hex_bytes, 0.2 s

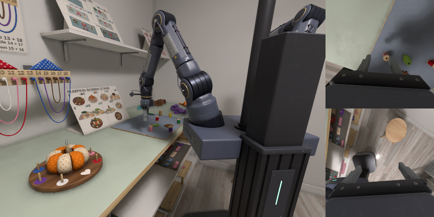R 674 6 1064, 0 100 0, 99 0 11, 110. L -96 270 882, -1 100 0, 7 0 100, 52. Base. Camera 378, 1 23 97, 100 -3 0

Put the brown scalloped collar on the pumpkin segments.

80080080080080080000067A9CB88980C7E985285F800800800
